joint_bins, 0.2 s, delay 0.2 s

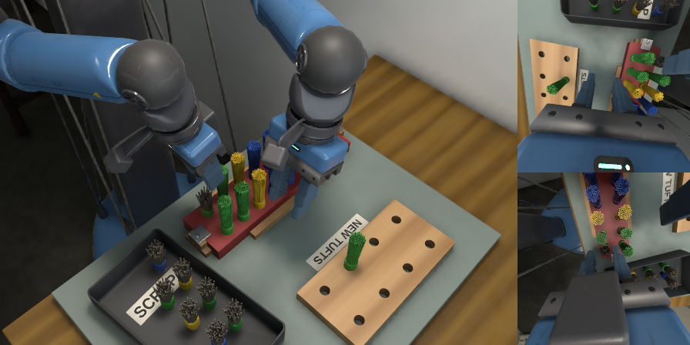R joints -18 -17 125 14 -103 -70, 309 -87 949, -1 24 -97, 100 3 0, 33. L joints -29 7 100 12 -99 124, 430 -32 949, 1 -24 -97, -100 -3 0, 33. Torso joints 800. Base. Camera 717 -353 1549, -46 42 -78, 68 74 0

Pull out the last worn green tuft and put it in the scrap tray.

128 128 123 128 133 127 90 128 128 122 128 134 127 89 128 128 128 128
